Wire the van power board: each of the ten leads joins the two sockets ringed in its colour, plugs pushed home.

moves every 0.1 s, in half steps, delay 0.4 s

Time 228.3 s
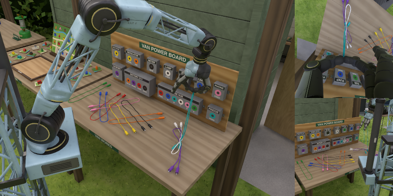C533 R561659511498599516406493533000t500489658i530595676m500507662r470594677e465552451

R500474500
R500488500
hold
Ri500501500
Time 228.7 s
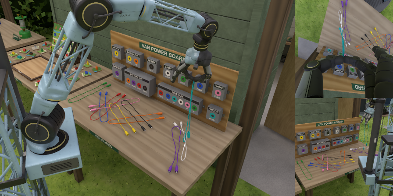C533 R560644511498599516406493533000t500489659i530594677m500507662r470594677e460549450

hold
hold
hold
hold
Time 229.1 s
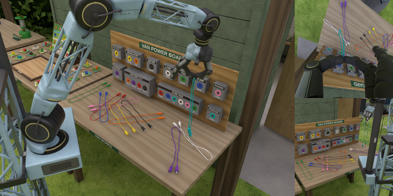C533 R560640511497599516406492532000t500489659i530594677m500507662r470594677e460549450

hold
hold
hold
hold
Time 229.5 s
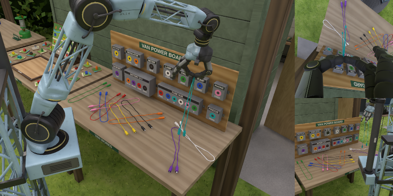C533 R560640511497599516406492532000t500489659i530595676m500507662r470594677e460549450

hold
hold
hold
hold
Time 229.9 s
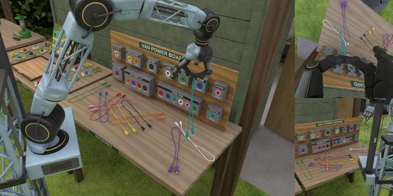C533 R560640511497599516406492532000t500489659i530595676m500507662r470594677e460549450

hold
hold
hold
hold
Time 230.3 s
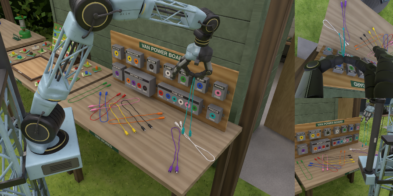C533 R560640511497599516406492532000t500489659i530595676m500507662r470594677e460549450

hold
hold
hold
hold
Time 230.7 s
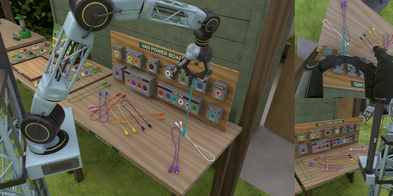C533 R560640511497599516406492532000t500489659i530595676m500507662r470594677e460549450

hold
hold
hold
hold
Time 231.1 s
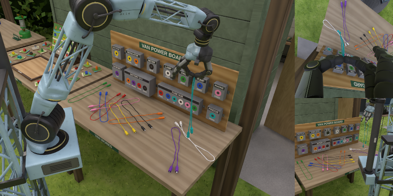C533 R560640511497599516406492532000t500489659i530595676m500507662r470594677e460549450

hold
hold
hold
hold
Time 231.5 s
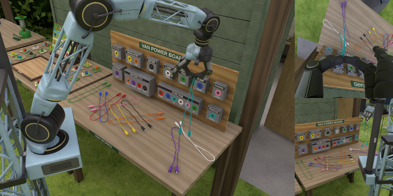C533 R560640511497599516406492532000t500489659i530595676m500507662r470594677e460549450

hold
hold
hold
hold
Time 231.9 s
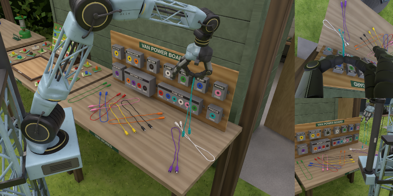C533 R560640511497599516406492532000t500489659i530595676m500507662r470594677e460549450

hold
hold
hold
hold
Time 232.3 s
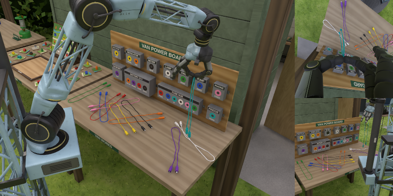C533 R560640511497599516406492532000t500489659i530595676m500507662r470594677e460549450

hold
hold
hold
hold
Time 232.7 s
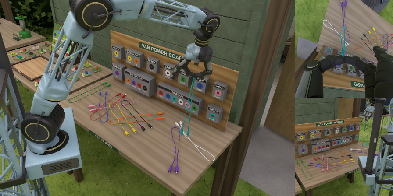C533 R560640511497599516406492532000t500489659i530595676m500507662r470594677e460549450

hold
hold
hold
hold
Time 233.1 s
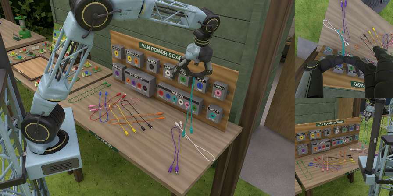C533 R560640511497599516406492532000t500489659i530595676m500507662r470594677e460549450

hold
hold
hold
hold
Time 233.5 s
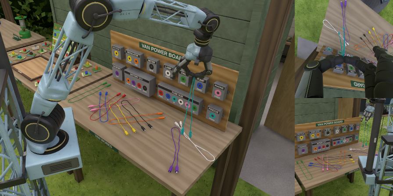C533 R560640511497599516406492532000t500489659i530595676m500507662r470594677e460549450

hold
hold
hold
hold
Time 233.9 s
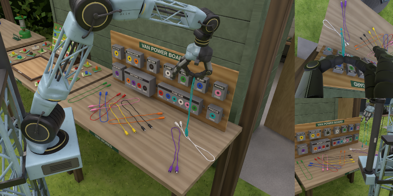C533 R560640511497599516406492532000t500489659i530595676m500507662r470594677e460549450

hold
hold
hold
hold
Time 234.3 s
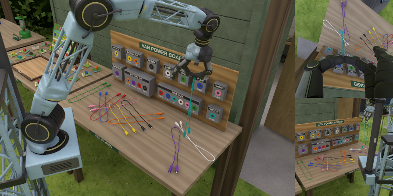C533 R560640511497599516406492532000t500489659i530595676m500507662r470594677e460549450

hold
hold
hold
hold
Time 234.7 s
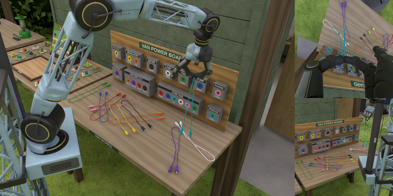C533 R560640511497599516406492532000t500489659i530595676m500507662r470594677e460549450

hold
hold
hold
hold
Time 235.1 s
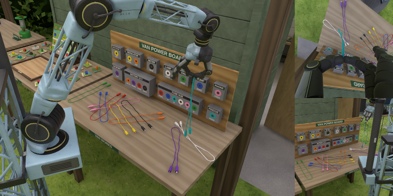C533 R560640511497599516406492532000t500489659i530595676m500507662r470594677e460549450

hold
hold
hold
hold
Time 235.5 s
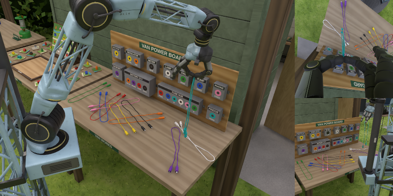C533 R560640511497599516406492532000t500489659i530595676m500507662r470594677e460549450

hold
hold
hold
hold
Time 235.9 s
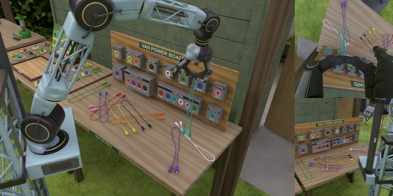C533 R560640511497599516406492532000t500489659i530595676m500507662r470594677e460549450

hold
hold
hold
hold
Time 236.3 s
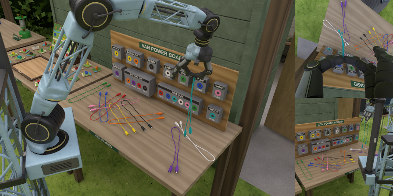C533 R560640511497599516406492532000t500489659i530595676m500507662r470594677e460549450

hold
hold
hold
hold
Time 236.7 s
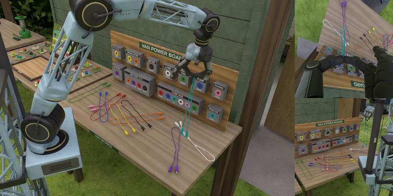C533 R560640511497599516406492532000t500489659i530595676m500507662r470594677e460549450

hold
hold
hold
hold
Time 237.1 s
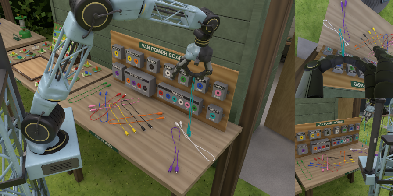C533 R560640511497599516406492532000t500489659i530595676m500507662r470594677e460549450

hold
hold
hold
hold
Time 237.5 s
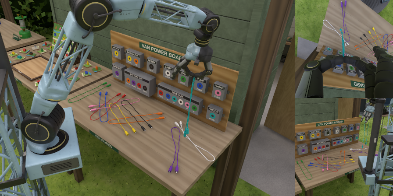C533 R560640511497599516406492532000t500489659i530595676m500507662r470594677e460549450

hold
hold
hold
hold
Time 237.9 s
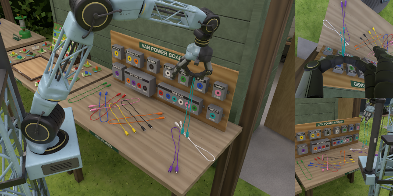C533 R560640511497599516406492532000t500489659i530595676m500507662r470594677e460549450

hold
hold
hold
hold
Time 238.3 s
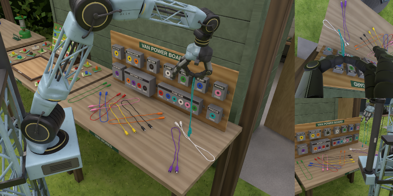C533 R560640511497599516406492532000t500489659i530595676m500507662r470594677e460549450

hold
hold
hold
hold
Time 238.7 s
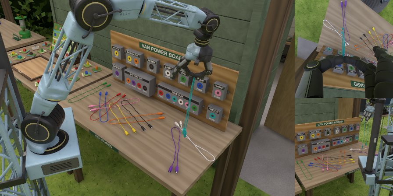C533 R560640511497599516406492532000t500489659i530595676m500507662r470594677e460549450

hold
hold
R492500510500502500500
R482500522
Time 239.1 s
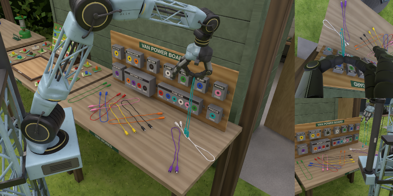C533 R560640511497599516406492532000t500489659i530595676m500507662r470594677e460549450

R466498539500504500500
R454498553500508500500
R439498569500520500500
R428498584500530503500
